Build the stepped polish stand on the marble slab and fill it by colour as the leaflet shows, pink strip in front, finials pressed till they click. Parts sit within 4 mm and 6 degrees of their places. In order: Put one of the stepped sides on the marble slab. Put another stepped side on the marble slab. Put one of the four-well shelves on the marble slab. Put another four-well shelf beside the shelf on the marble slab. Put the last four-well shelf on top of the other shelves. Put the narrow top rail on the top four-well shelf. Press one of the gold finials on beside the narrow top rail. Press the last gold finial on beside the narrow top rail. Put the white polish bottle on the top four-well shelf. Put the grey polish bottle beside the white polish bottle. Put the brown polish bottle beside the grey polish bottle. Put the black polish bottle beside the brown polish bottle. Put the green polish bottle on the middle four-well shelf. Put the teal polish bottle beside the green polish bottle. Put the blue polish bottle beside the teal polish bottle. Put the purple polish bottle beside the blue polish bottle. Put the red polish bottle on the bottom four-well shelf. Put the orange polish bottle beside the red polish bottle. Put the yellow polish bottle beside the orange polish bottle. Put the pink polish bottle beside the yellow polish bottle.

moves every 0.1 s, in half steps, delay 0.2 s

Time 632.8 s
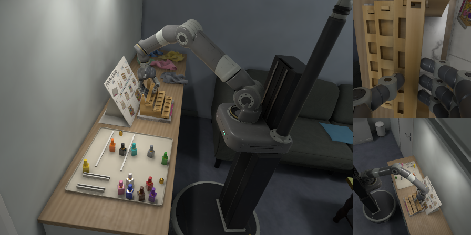C534 R484693597522598499403522506021t500476676i530520679m500520678r470520678e526577533

Rt500520492i500490496m500492497r500492497
Rt500526488i500486494m500488495r500488495
Rt500524490i500487495
Ri500486495m500487495r500487495
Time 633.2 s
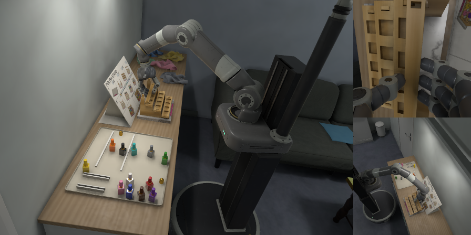C534 R484693597522598499403522506018t500478675i530520678m500520678r470520678e526577533

hold
hold
R502488499e499496493
R504476499500500503500e505484491
R506462498500502510500
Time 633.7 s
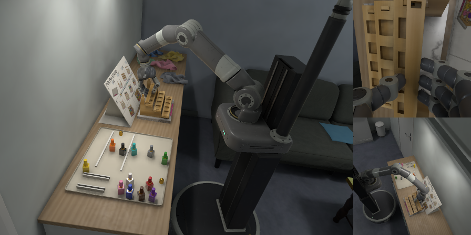C534 R484691597522598499403522506018t500478675i530519678m500520678r470520678e526577533

R509454498501502517500
R507450497502500522500
R503452495502500524500
R486462496501500520500
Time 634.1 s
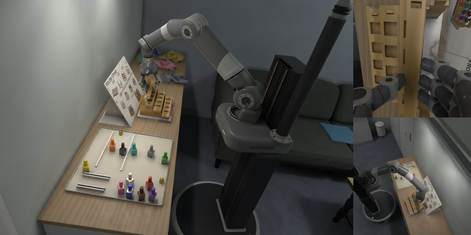C534 R485682596508600500401508507018t500478675i530519678m500520678r470520678e533566530

R473474501500500513500
R466490502
R470500501501500502500
R483502498
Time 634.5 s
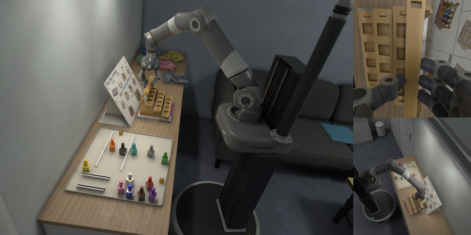C534 R479677596500600500400500507018t500478675i530519678m500520678r470520678e537561530

hold
hold
R501500502
hold
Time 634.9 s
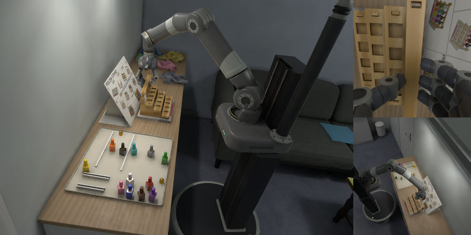C534 R478677596500600501400500507018t500478675i530519678m500520678r470520678e536562530

R500506500500500503500
R500510500
R500510500
R499508498
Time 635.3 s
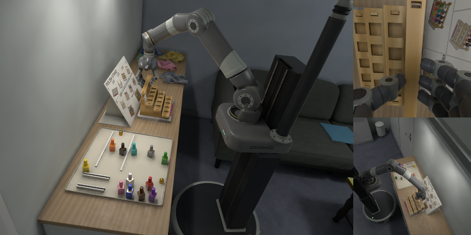C534 R478679596498600501400498507018t500478675i530519678m500520678r470520678e536562530

R502506499
R502506499
R500506500
R500506500
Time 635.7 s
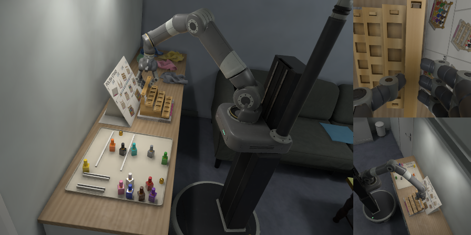C534 R478680596498600501400498507018t500478675i530519678m500520678r470520678e536563530

hold
hold
R500500500
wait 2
R500506500
R500512500
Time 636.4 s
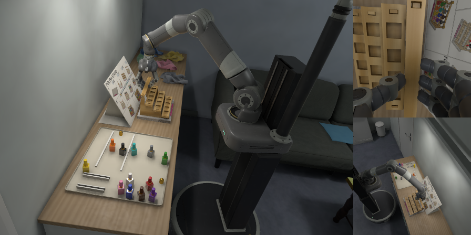C534 R478681596498600501400498507018t500478675i530519678m500520678r470520678e536563531

R500514500
R501514502
R502512499
R500506500
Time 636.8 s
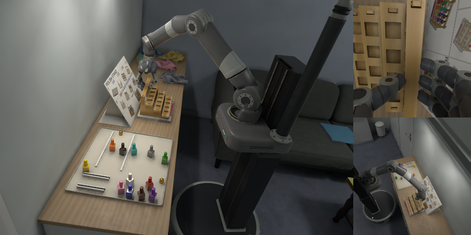C534 R478684596499600501400499507018t500478675i530519678m500520678r470520678e535565531

R500502500
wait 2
Rt500511496i500493498m500493498r500493498
R500500500t500501500i500499500m500499500r500499500
R500498500t500498500i500501500m500502500r500502500
R500496500t500498500i500503500m500503500r500503500
R500486500t500497500i500504500m500504500r500504500
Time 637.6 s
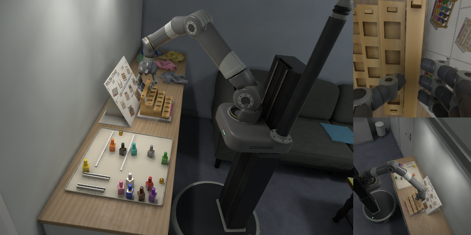C534 R478685596498600501400498507021t500477676i530521678m500521678r470521678e535565532

R500474500t500494500i500508500m500506500r500506500
R500470500t500494500i500506500
R502474499m500504500r500504500
R500484500
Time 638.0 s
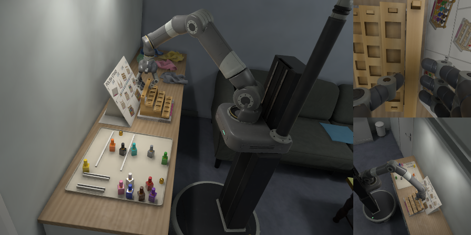C534 R478680596498600501400498507031t500472676i530527678m500526678r470526678e536563531

R500494500
hold
hold
R500484500
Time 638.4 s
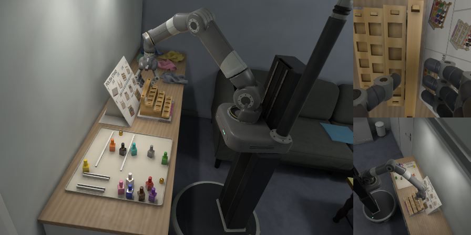C534 R478678596498600501400498507035t500470676i530528678m500528678r470528678e537562530

R500466500
R500448500
R502442499
R500450500
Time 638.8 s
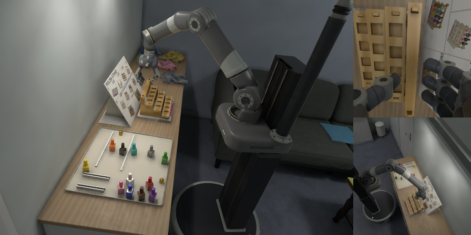C534 R478671596498600501400498507036t500469676i530528678m500528678r470528678e539559529

R500464500
R500482500
R500494500
R500500500
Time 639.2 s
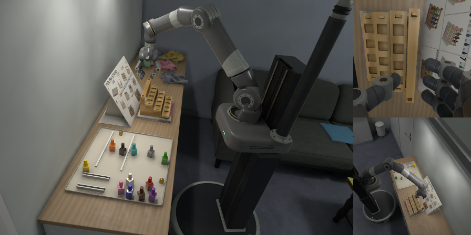C534 R478663596498600501400498507036t500469676i530528678m500528678r470528678e541556527

hold
Ri500501500m500501500r500501500
Rt500491504i500514503m500509503r500514503
Rt500472507i500545503m500529506r500545503
Rt500450504i500576490m500549503r500577490
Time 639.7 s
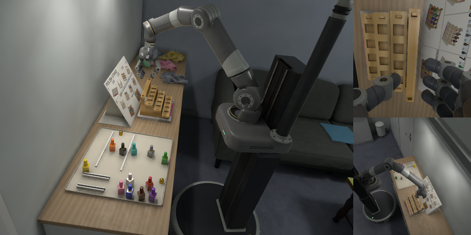C534 R478663596498600501400498507038t500468676i530531679m500530679r470531679e541557528

Rt500447497i500579477m500550497r500573482
Rt500463495m500536494r500548481
Ri500523486r500521487
Rt500489496i500510492r500514490
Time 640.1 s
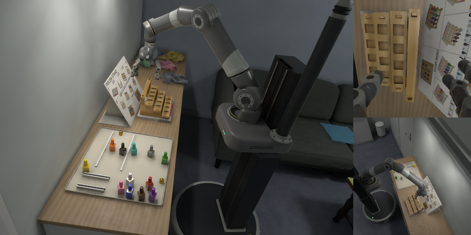C534 R478663596498600501400498507133t500422681i530608669m500579682r470606671e541557528

hold
R500496500t500500498i500503497m500497499
R500480500t500510499m500489499
R500460500t500511500m500489500
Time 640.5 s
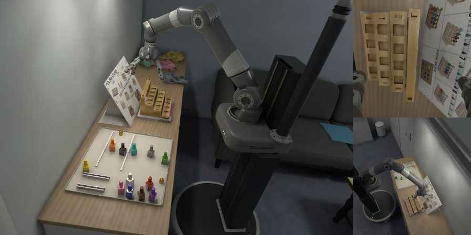C534 R478663596498600501400498507152t500408676i530625657m500590678r470623658e541557528

R500438500t500511500m500489500
R500420500t500508500m500488500
R500414500t500507500m500489500
R500414497t500506499m500489500
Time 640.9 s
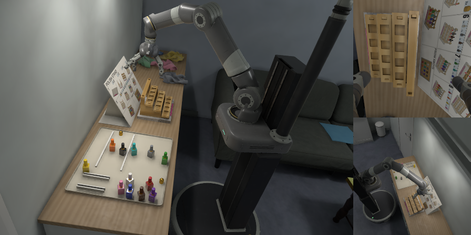C534 R478650596498600501400498507129t500422677i530624657m500574678r470624657e544553526

R497418487t500506499m500488500
R491424473t500507499m500488500
R483450450500502500500t500508500m500488500
R477478431t500509500m500488500
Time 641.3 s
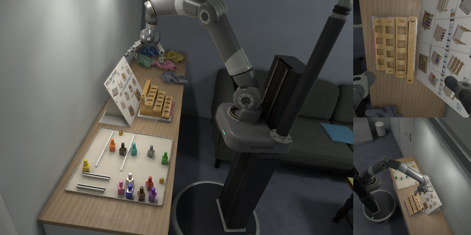C534 R477632593498600501400498507108t500429676i530624657m500560678r470624657e548549523

R474504423499502498500t500509500m500488500
R473520422t500509500m500488500
R474528423498502501500t500509500m500488500
R476528422t500510500m500488500
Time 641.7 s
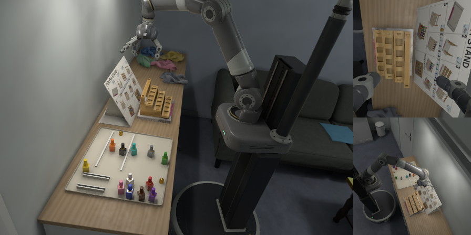C534 R472631577498600501400498509085t500438676i530624657m500546678r470624657e549545515

R477530424500502500500t500510500m500488500
R474532423500502500500t500509500m500488500
R474530423498502501500t500511500m500488500
R477528424498502501500t500512500m500495500
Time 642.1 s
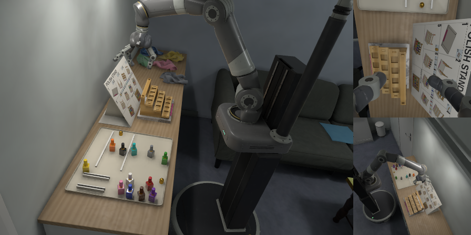C534 R466638560498600501401498510060t500449676i530624657m500532678r470624657e549544508

R477530424t500512500m500495500
R475532425500502500500t500512500m500498500e488502466
R474534426t500512500e486506467
R476540426500502503500t500513500e487508472
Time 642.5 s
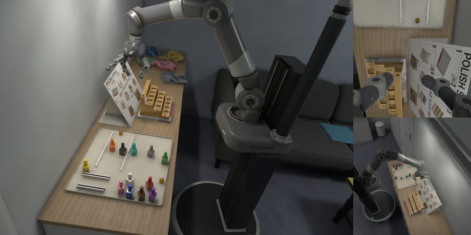C534 R462644545497600500401497512043t500460676i530624657m500525678r470624657e547544501

R479548432t500505498i500498502m500491497r500499501e485510476
R481554438500502500500t500503500i500501500m500499500r500501500
R481564448500502500500t500504499i500499501m500495499r500500501
R486570457t500510497i500494505m500489496r500494505
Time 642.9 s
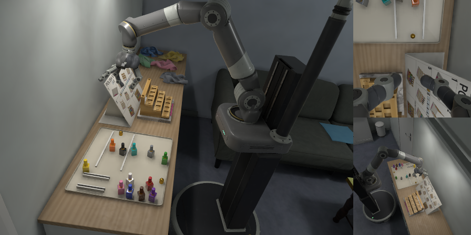C534 R456653529497600501401497513027t500471676i530624657m500521677r470624657e543547496

R491576466498502501500t500501500i500499500m500501500r500499500
R494580477t500500501i500505496m500506502r500502498
R496584488500500503500i500505496m500510503
R498584494i500505496
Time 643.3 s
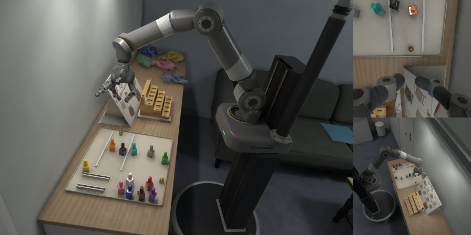C534 R453670520497600500401497515017t500476674i530617663m500516676r470621660e536552493

R500584500i500504496
R500584500i500503497
R500584500i500503497
R501580502i500504496
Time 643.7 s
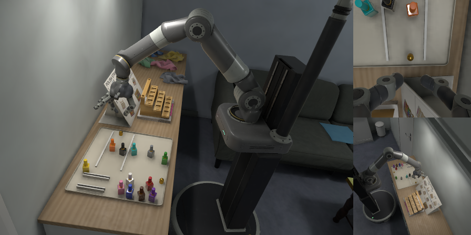C534 R453689519497600500401497515027t500474676i530622659m500524678r470625657e528560494

R501566502
R500546500
R500522500i500503497
hold
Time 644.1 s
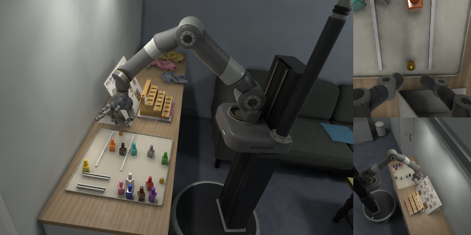C534 R453705519497600500401497515027t500474676i530622660m500524678r470625657e522568496

hold
hold
Ri500503497
R500506500
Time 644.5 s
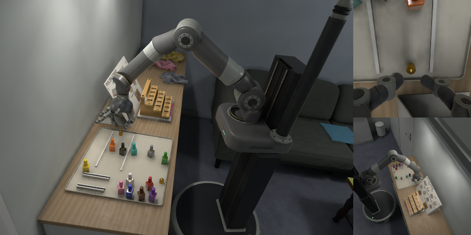C534 R453707519496600500401496515027t500474676i530621660m500524678r470625657e522568496

R500520500
R500532500i500503497
R500540500500502500500
R500538500i500503497
R502530499i500503497
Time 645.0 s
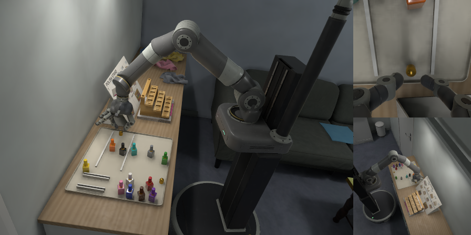C534 R453712519496600500401496515027t500474676i530619662m500524678r470625657e519572496

R500518500i500506495
hold
hold
hold
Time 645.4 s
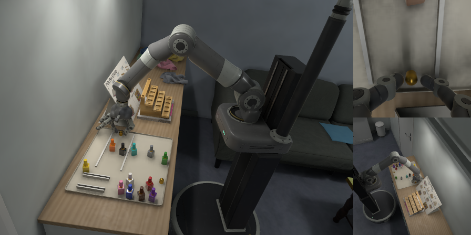C534 R453717519496600501401496516027t500474676i530620662m500524678r470625657e517575497

hold
Rt500505500m500495500
R500502500
Rt500505500m500495500
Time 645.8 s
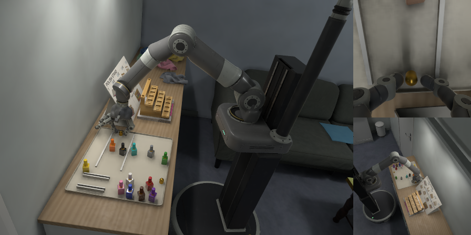C534 R453717519496600501401496516024t500475676i530624657m500522678r470625657e518575497

Rt500505500m500495500
Rt500501500m500499500
Rt500509497i500499501m500486495r500497503
Rt500517492i500495504m500473487r500493506
Rt500524488i500491507m500464480r500493506
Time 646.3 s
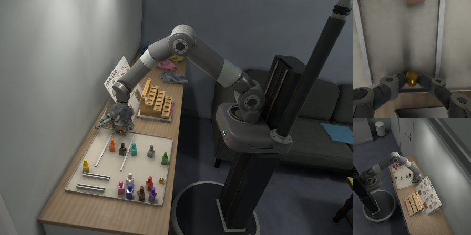C534 R453718519496600501401496516017t500479676i530624657m500519678r470624657e518575497

R500494500t500523489i500492507m500465481r500492506
R500488500t500523490i500492506m500464482r500492506
R502480499i500492506r500492506
R502478499i500492505r500492505
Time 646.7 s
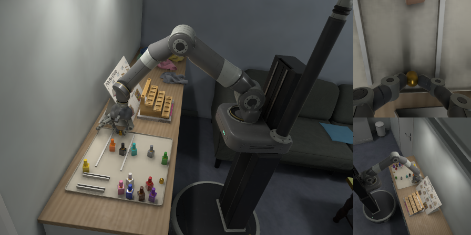C534 R453716519496600501401496516014t500481675i530615665m500518677r470615664e518574497

R500484500i500492505m500464481r500492505
Ri500493505r500492505
Ri500492504r500492505
Ri500495502r500492505
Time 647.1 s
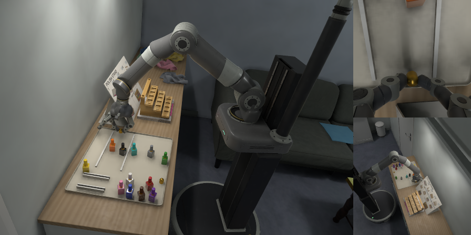C534 R453713519496600501401496516014t500481675i530607671m500518678r470607670e519572497

R500496500i500500499r500494503
R500484500i500497501
R500466500i500494503
R500444500r500498500
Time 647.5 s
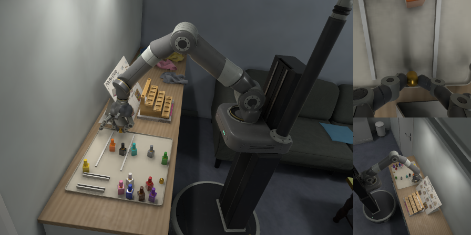C534 R453712519496600501401496516014t500481675i530602673m500518678r470598675e520571496

R500426500
R500410500r500498501
R500400500
R500398500
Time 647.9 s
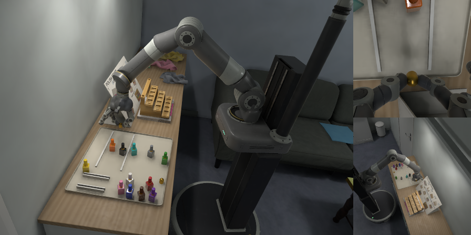C534 R453696519495600501401495516014t500481675i530595676m500518678r470595676e526562495

R501398502499502498500
R505398503499512498500
R509398508500524497500
R519402513500530497500
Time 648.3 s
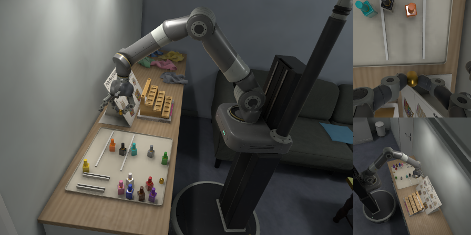C534 R453673520495600500402495520014t500481675i530595676m500518678r470595676e536552494

R530406522502534499500
R546420535502536499500
R559434545499538498500
R570454554500540497500
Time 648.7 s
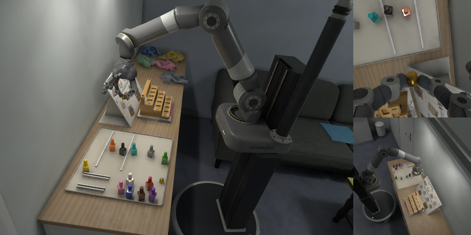C534 R460653524496600502410495544014t500481675i530595676m500518678r470595676e548543492

R576468562500542497500
R569474570500542497500
R559476579500542497500
R535474588500542497500
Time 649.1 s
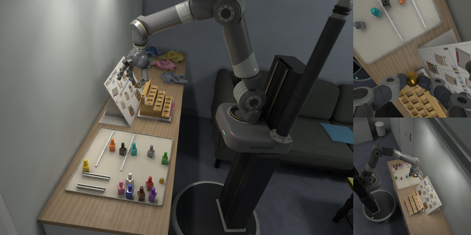C534 R476644538497600503428496569014t500481675i530595676m500518678r470595676e559537494

R513476595500540497500
R490492596500538497500e447528520
R476516589499534498500
R478552564500530500500
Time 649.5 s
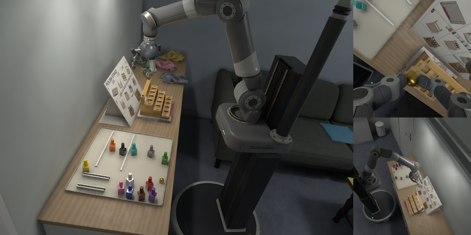C534 R480640555499600503450497586014t500481675i530595676m500518678r470595676e554539499

R487584538502528499500
R495598517503518500500
R498600504501508502500
R502590499
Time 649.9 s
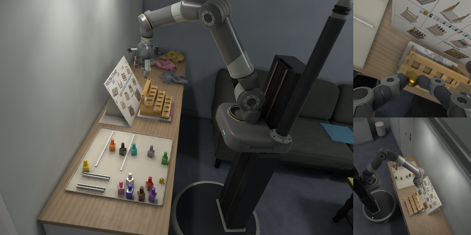C534 R477653568502600503471498596014t500481675i530595676m500518678r470595676e541548503

R500578497
R500558497
R502538499
R502518499
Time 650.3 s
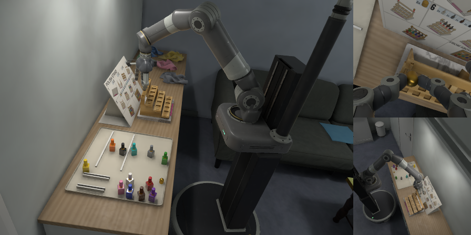C534 R476673568501600503473498596014t500481675i530595676m500518678r470595676e535554505

hold
hold
hold
R499504498501500502500
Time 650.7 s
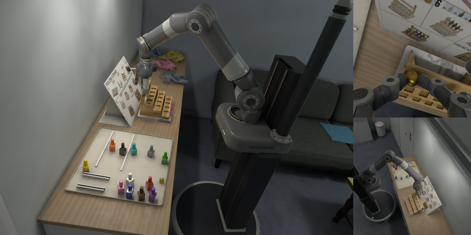C534 R477676568501600503472497596014t500481675i530595676m500518678r470595676e534555505

R499508498504500502500
R499510498
R500508500
R501508502
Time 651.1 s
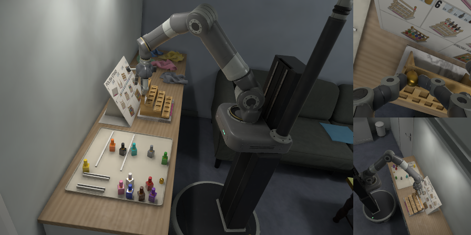C534 R476677568500600505472495596014t500481675i530595676m500518678r470595676e534555505

R501508502
R500508500
R500508500
hold
